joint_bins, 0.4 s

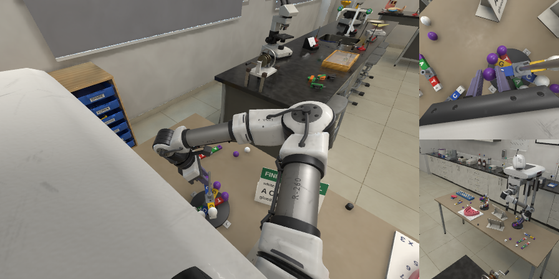R joints -13 104 -108 114 -91 98 159, 504 336 101, 38 -34 -86, -58 -81 7, 27. Torso joints 683. Base. Head 44 43. Camera 227 55 661, 53 51 -68, 69 -72 0

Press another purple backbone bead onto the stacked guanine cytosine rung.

132 134 135 133 132 130 129 41 128 128 128 128 128 128
